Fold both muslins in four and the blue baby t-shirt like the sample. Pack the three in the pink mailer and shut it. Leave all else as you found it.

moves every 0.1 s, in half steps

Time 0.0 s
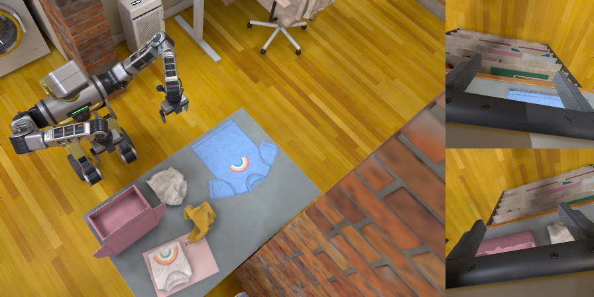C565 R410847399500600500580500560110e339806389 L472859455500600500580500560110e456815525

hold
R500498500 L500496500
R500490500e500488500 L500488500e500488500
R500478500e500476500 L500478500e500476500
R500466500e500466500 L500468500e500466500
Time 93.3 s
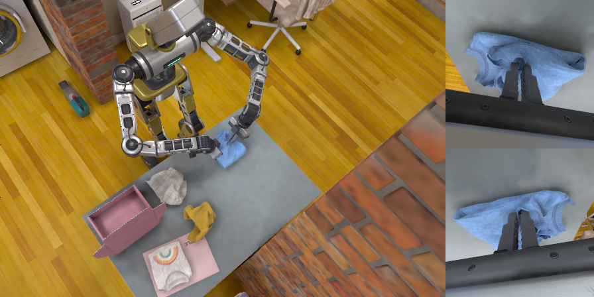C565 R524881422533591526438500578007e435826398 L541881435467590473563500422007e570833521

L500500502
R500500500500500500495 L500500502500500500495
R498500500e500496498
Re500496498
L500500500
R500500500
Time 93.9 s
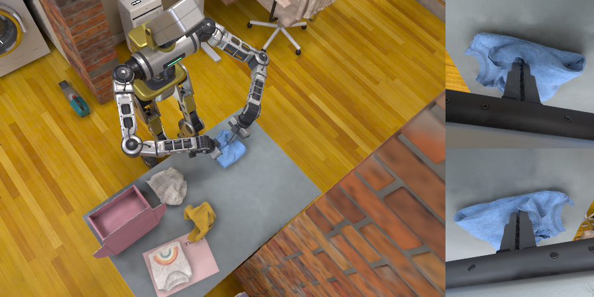C565 R524881422533591526438500578003e435826398 L541881435467590473563500422003e570833522

hold
hold
R498484500491500493500 L500484502493500493500
R498468500482500487500 L501466504485500484500
R496464503478500485500 L501462504481500481500e514478526
R496472503478500485500 L501468504481500483500
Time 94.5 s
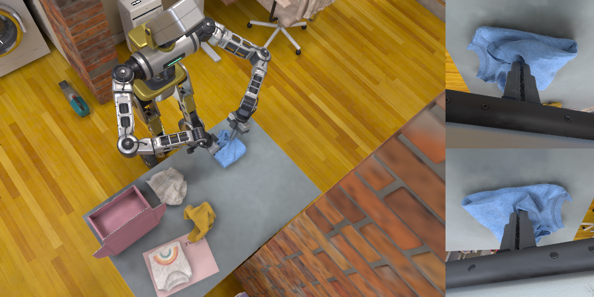C565 R524875422541590514438516577003e432823396 L541875436477590463562484423003e572831525

R496476503480500485500 L499474506481500483500
R496480503480500485500 L499478506479500483500
R495482505478500485500 L499482506479498483500
R493486505478502485500 L497484509481498483500
R493488505480502485500 L494486511481500483500
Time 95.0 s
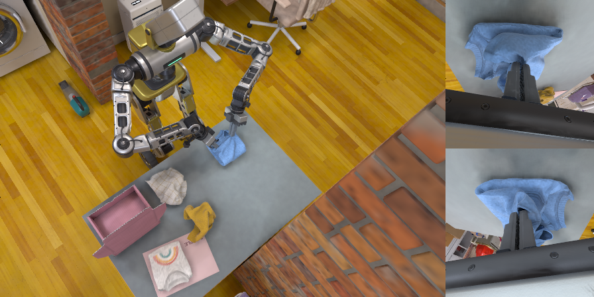C565 R522870423554584496443540572003e427821395 L540869438492584447558461429003e574829532

R491490509480500485500e492498499 L494490513481500483500
R491492509478500485500 L494492513481500483500
R491494509480500487500 L492494513481500483500
R495498507489500492500 L495498509488500490500
R498500502 L498500502495500497500
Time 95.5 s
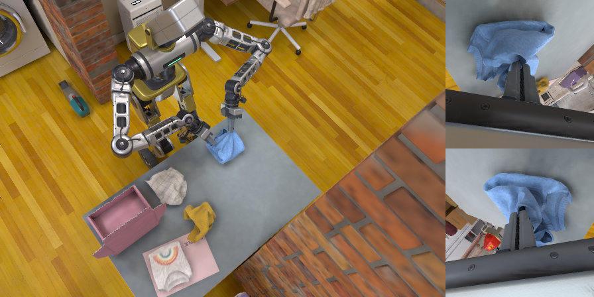C565 R520868426563576484448556564003e425823395 L538867441502576435552444435003e573831539

hold
L500500500
hold
hold
hold
R507492495 L510494484
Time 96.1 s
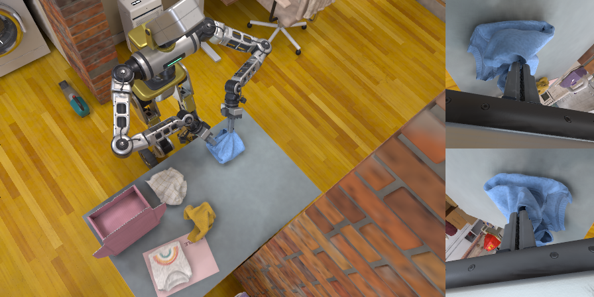C565 R521868426563576484448556564003e425823395 L539867441502576435552444435003e573831539

R515486490 L518492471
R515486492 L518492473
R509488495 L513492482498500498510
R502490500497500496500 L505494493498500498508
R498492502495500495500 L500496502495500497509
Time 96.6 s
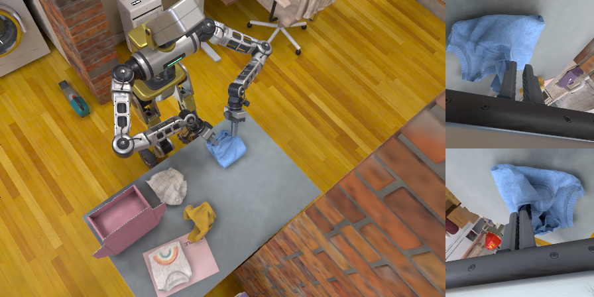C565 R523865424564575483449558564003e427821395 L542865436503575434551443436011e574830536

R495496505495500497500 L501496506495500495500
R495498507493500497500 L501496510495500495513
R495500509493500495500 L499494518495500497500
R495502509495500495500 L496490525495500497504
R493508509495500497500 L493484535495500497500
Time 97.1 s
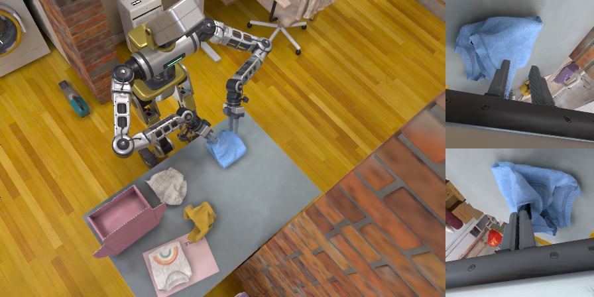C565 R522865426567572479451563561003e426823396 L542863440506572431549438439030e574830540

R491510509495500497500 L494484541495500497500
L494490527
R498502500498500498500 L497496509498500498500
hold
R500500500
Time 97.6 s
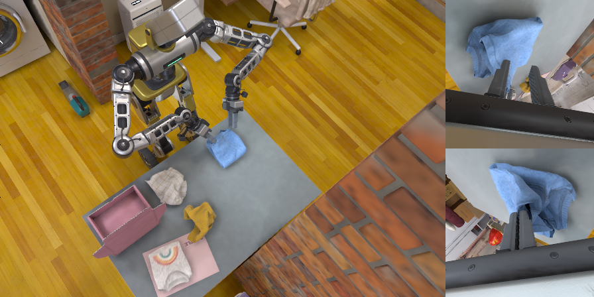C565 R521866427568570478452565560003e426824396 L541861445507570429548435440030e574829546

hold
hold
R490516503498500498500 L494506511498500498505
R481532507495500497500 L487510524495500497510
R479536507495500495500 L486514526495500497500
R483536507495500495500 L485514522495500497500
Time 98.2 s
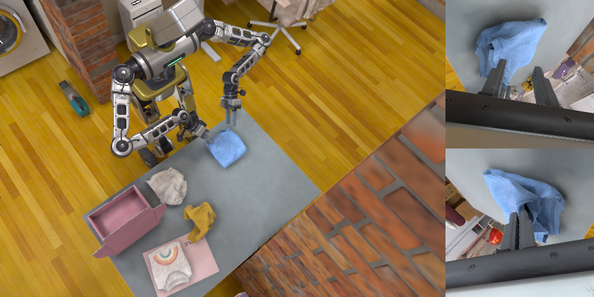C565 R518871428569568476454567558003e423828397 L539863449508568427546433442040e573831549

R489538506493500497500 L487518518495500497500
R491538505493500497500 L488518516495500495504
R493534505495500497500 L490518514495500495500
R495526505495500497510 L490516514495500497500
R497516505497500496506 L492514511
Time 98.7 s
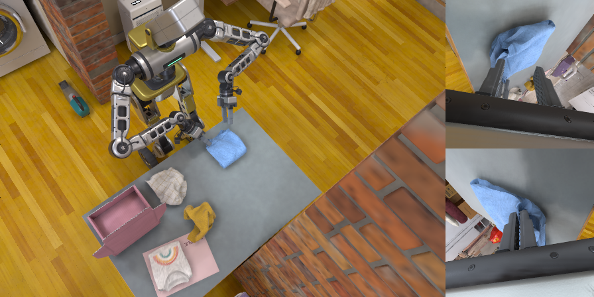C565 R515880430571565473456571555013e421835399 L535868453511565424544429445044e571834554

R497508505 L493512507
R494504503500500500507e502496500 L493512505
R493502507500500500515 L493512505
R490498514 L493512505
R483494523500500500508 L493512505
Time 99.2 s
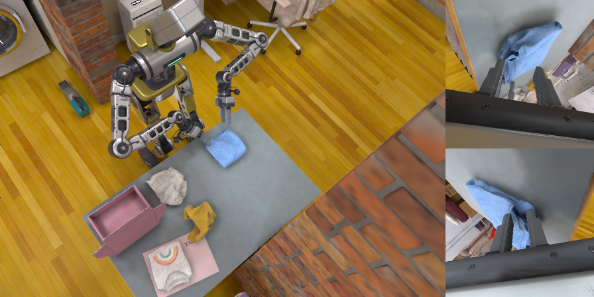C565 R514881432572564473457572554022e420836399 L533871455511564424544429445044e570836555

R477490534 L493510505
R473490538 L495510505
R483494525 L496506503
R495498509
L500500500
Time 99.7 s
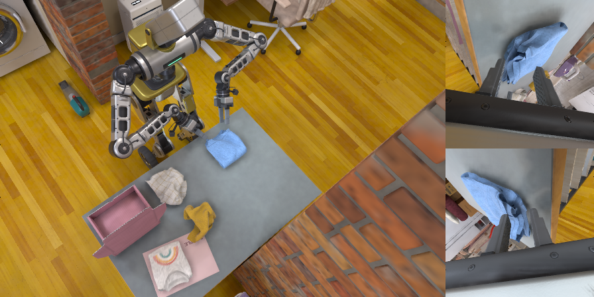C565 R509879438572564473457572554030e420838400 L532873456511564424544429445044e570837555

R500500500
R500500500498500500505 L500502500498500498500
R497500496496502499500 L502512500495498495500
R493500495491502495505 L502522502493498491500
R493500495489502494500 L502524502493498491500
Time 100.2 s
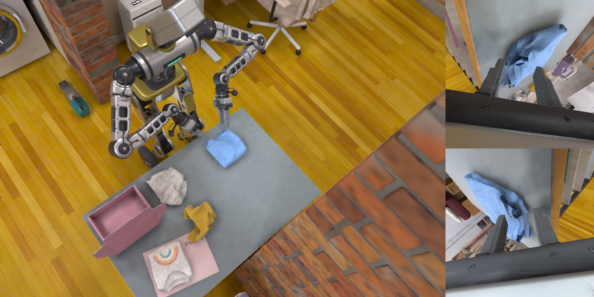C565 R508879438573561469459575551040e420839401 L533876456514561422541425449044e568839557

R495502497487504494504 L500522502493496491500e491516505
R498502498487504494500 L500518500490496489500e490516503
R500500498489502494500 L502512498491498491500
R507502493 L505508491495500495500
R516502485498500498500 L508504485
